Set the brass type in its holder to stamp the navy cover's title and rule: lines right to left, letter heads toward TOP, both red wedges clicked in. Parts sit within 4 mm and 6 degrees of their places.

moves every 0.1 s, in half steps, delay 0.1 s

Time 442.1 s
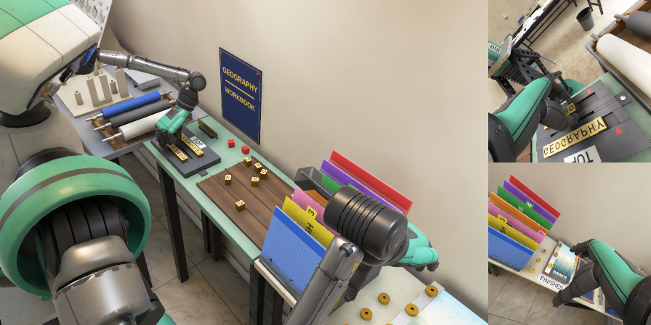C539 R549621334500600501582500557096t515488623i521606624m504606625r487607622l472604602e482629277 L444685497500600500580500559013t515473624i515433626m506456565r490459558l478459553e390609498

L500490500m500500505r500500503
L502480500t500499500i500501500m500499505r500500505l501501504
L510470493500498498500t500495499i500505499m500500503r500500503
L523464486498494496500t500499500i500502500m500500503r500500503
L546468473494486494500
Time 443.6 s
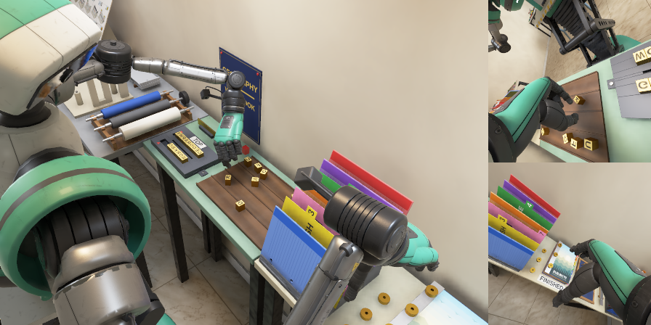C539 R549621334500600500582500557096t515488623i521606624m504606625r487607622l472604602e482629277 L495677465525596488541500591011t515472624i515435626m507457575r490460566l479461559e414613491

L615502424494464478500
L615500426496466478500
L611504426497466480500
L600510433499470480500e545514459
L582516444499476484500e539512459
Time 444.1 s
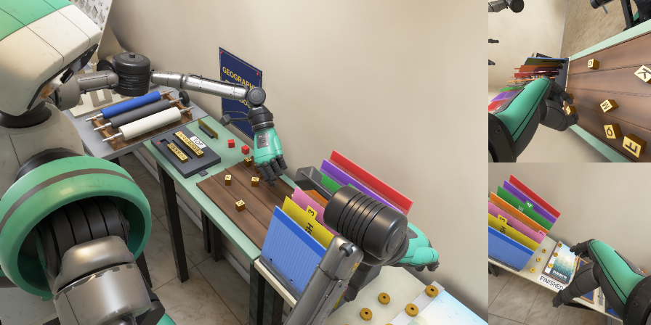C539 R549621334500600501582500557096t515488623i521606624m504606625r487607622l472604602e482629277 L521677448541591494515500599011t515472624i515435626m507457575r490460566l479461559e428617481

L557518462501482488500
L535518478499488492500
L517510491500494494500
hold
hold
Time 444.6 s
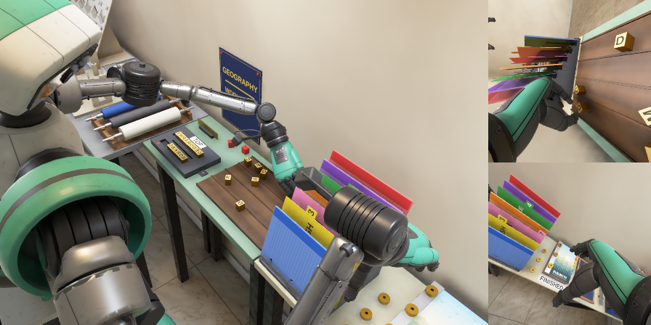C539 R549621334500600501582500557096t515488623i521606624m504606625r487607622l472604602e482629277 L535681439549587499501500600011t515472624i515435626m507457575r490460566l479461559e435620474

hold
L498506502
L498512502
L498518502
L498520500
